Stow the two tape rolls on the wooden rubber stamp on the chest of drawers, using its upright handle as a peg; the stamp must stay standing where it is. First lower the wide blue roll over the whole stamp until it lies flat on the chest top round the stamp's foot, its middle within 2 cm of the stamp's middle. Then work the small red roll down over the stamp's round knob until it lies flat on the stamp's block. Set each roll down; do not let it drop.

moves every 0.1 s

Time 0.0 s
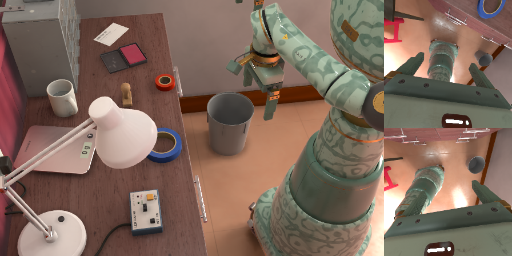C548 R538696534500600499468501595110e604661559 L538698445500600500468500595110e584644389

hold
L500499500
R500501500
R500503500e500503500 Le499502499
R500504500e500505501
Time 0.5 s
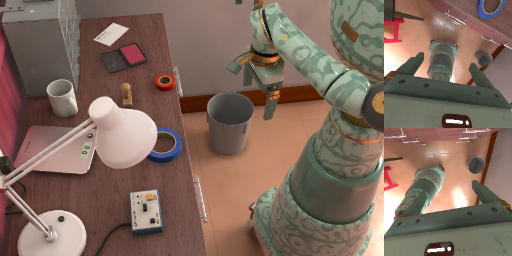C548 R538698534500600499468501595110e604662559 L538698445500600500468500595110e584645389

R501506500e500507501 Le498504498
R501507500e500508500 Le497505498
R500508500e500509500 Le497505497
R500510500e499510501 L501499500e496506497
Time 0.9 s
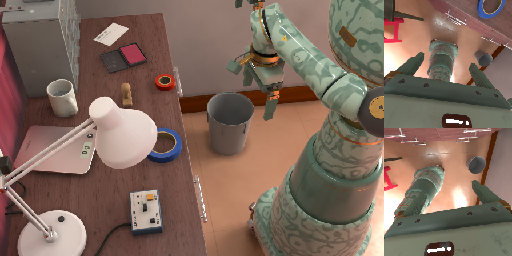C548 R538701534500600499468501595110e604665559 L538698445500600500468500595110e582647388

R500512500e500512501 Le495507497
R500513500e500513500 Le494507497
R500513500e500514500 L500499500e494507497
R500515500e500516500 Le493507496
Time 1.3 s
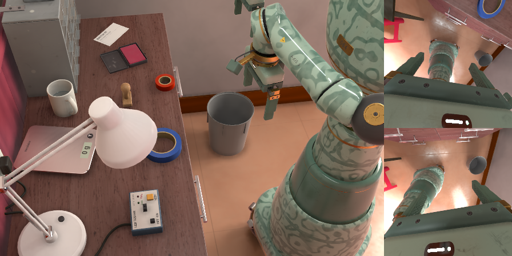C548 R538707534500600499468501595110e604671559 L538698445500600500468500595110e580650386

R501516500e500517500 Le492508496
R501517500e500518500 Le492507496
R500518500e500518500 Le491507496
R500519500e500519500 Le491507496
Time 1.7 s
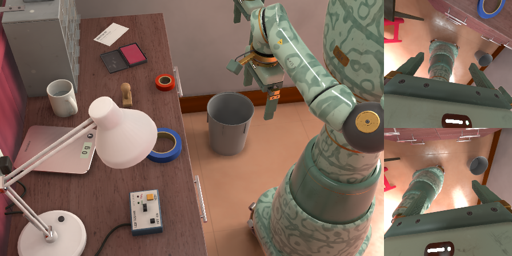C548 R538715534500600499468501595110e604679559 L538698445500600500468500595110e577653385

R500520500e500520500 Le490506495
R500521500e500520500 Le489506495
R501521500e500520499 Le490505496
R501521500e501520498 Le490505496
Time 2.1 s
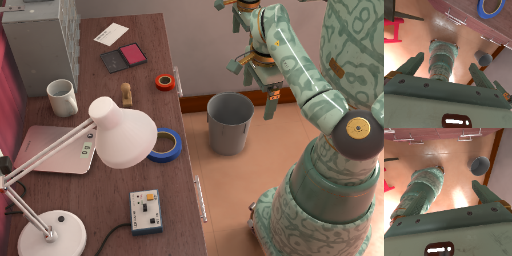C548 R538725534500600499468501595110e604688559 L538698445500600500468500595110e572656382

R500522500e501521497 Le490504496
R500522500e501521497 L501500500e490503496
R500522500e501521497 Le490503496
R501521500e501520498 Le490503496
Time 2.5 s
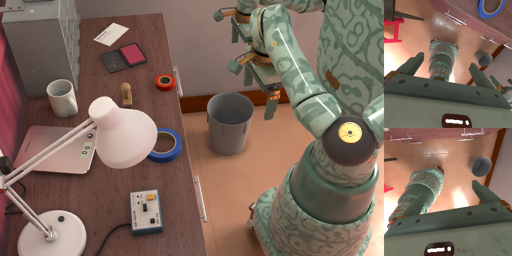C548 R538735534500600499468501595110e605697557 L538698445500600500468500595110e568658380

R501521500e501520499 Le490503497
R500520500e500520499 Le490502497
R500520500e499520499 Le490502497
R500520500e500520499 Le491502497
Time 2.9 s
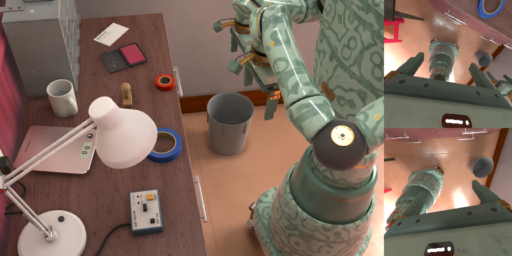C548 R538744534500600499468501595110e605706557 L538698445500600500468500595110e563659379

R500520500e500520499 Le491502498
R500520500e500520499 Le491502498
R501520500e500520500 L501500500e492502498
R501519500e500520500 Le492502498
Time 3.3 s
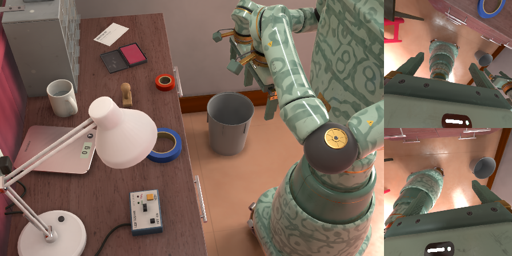C548 R538753534500600499468501595110e605715557 L538698445500600500468500595110e559660378

R500518500e499519501 Le492502498
R500518500e498519501 L500500500e492502499
R500517500e498519502 Le492502499
R500516500e499517501 Le494502499
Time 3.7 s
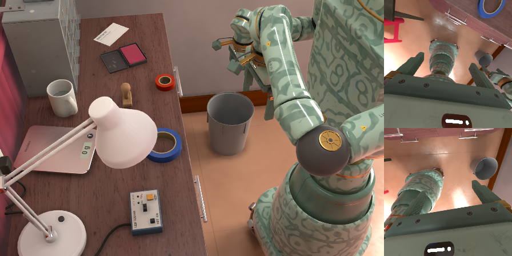C548 R538761534500600499468501595110e605724557 L538698445500600500468500595110e556661377

R500514500e500514500 Le495502499
R501513500e500512499 Le496502500
R501513500e501512498 L501501500e496502500
R500511500e500511498 Le497501500
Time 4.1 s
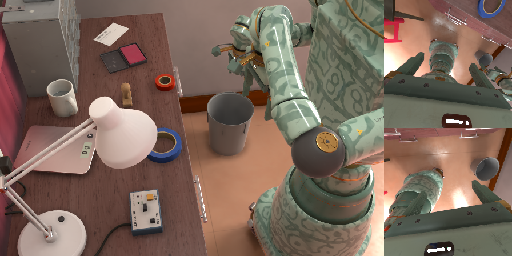C548 R538767534500600499468501595110e605730557 L538698445500600500468500595110e554662377

R500509500e500509498 Le497501500
R501508500e500507499 Le498501500
R501507500e501506499
R500506500e500505499 L500501500
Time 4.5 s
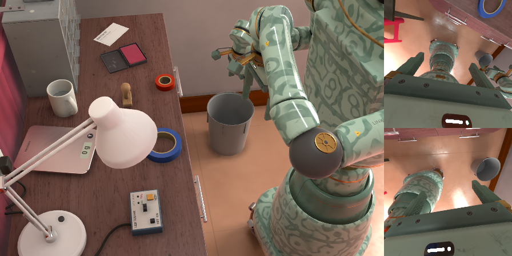C548 R538770534500600499468501595110e605733557 L538698445500600501468500595110e553662376

R500504500e500504499
hold
hold
hold
hold
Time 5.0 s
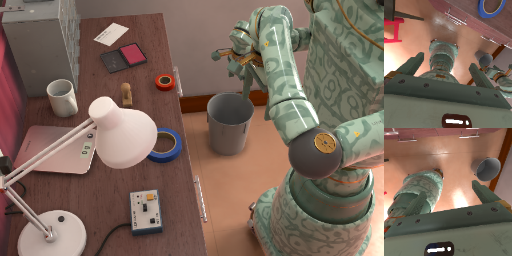C548 R538771534500600499468501595110e605734556 L538698445500600501468500595110e553662376

R497500495500498500500
R492498488500495500491
R485496479500492500500
R479494471500489500482
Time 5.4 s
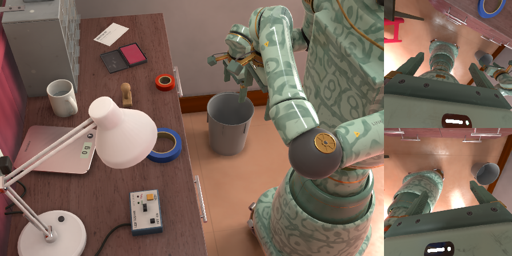C548 R533770527500600499459500591092e599735558 L538698445500600500468500595110e553662376

R475492465500487500500
R473491462499486500492e445502500
R472491459499484500500e444500494
R472491459499484500491e446499487
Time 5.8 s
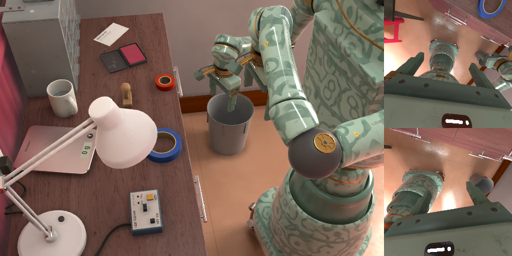C548 R521766510500600500440500580075e575736558 L538698445500600500468500595110e553662376

R471490459499484500500e450497480
R471490458499484500492e453496475
R471490458498484500500e458494472
R472491458498484500491e462493469
